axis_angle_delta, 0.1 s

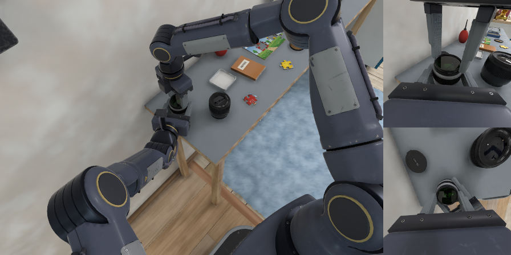R 583 -245 74, 0 0 -100, -100 7 0, 53. L 587 -251 32, 49 -83 -26, -86 -50 0, 63. Base. Camera 193 36 710, 39 -32 -87, -72 -69 -7

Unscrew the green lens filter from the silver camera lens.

right position: -0.1 0.1 -0.1; rotation: 0.01 0.01 1.00 26.3; gripper: 4.7
left position: 0.0 0.0 0.0; rotation: -0.80 0.60 0.05 0.1; gripper: 5.3
base: 0.0 0.0 0.0
